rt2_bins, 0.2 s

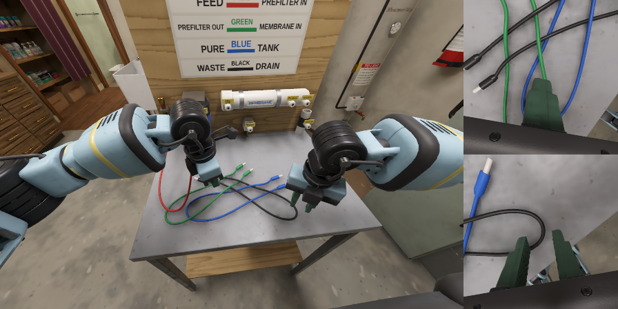R 404 -222 56, 1 -1 -100, -53 -85 0, 28. L 488 6 80, 4 -16 -99, -97 -25 0, 0. Base. Head -7 43. Camera 214 -10 441, 72 -9 -68, -12 -99 0

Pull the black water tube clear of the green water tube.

0 128 128 124 128 128 128 189 132 128 112 128 128 128 254 128 128 128 128 128
